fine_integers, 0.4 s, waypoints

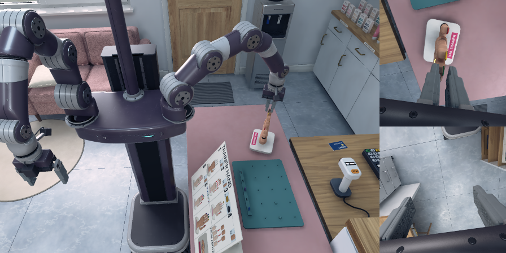R 341 -230 409, 0 0 -100, 0 100 0, 94. L -118 631 258, 1 0 -100, -38 -92 0, 14. Base. Camera 834 220 1105, -71 1 -70, 4 100 -3
34117,-23025,40930,0,-31407,11,9400,-11753,63100,25818,30798,-6092,109,1448,0,0,0

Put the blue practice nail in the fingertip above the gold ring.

34112,-22994,40935,0,-31403,-4,9400,-11722,63043,26816,30781,-5906,61,1396,-2,16,-9
